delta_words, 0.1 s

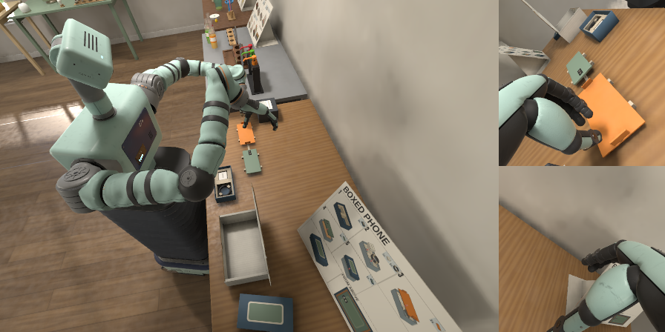R -15 537 573, 0 100 0, 99 0 -10, 81, tips 13 -10 103, 18 89 104, 3 90 105. L -111 827 989, 3 99 -14, -16 14 98, 16, tips 13 -25 104, 18 -54 105, 4 -53 105. Base. Camera 1692, -7 79 60, 100 9 0

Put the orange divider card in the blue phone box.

R right 0t500500500i500500500m500500500 L near 1 tipaway 0 open 1t500500500i500500500m500500500 B500500500
